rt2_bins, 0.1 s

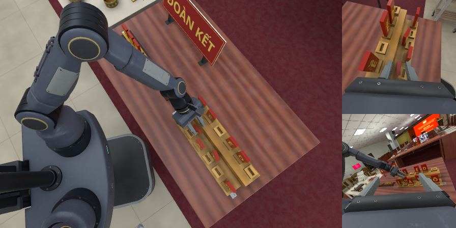R 337 -241 300, 65 75 -7, 68 -62 -39, 110. L 543 56 109, 32 -53 -78, -86 -51 -1, 36. Camera 427 -73 894, 3 26 -97, 97 -23 -3

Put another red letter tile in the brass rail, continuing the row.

0 128 128 128 128 128 128 0 128 128 123 129 129 130 171
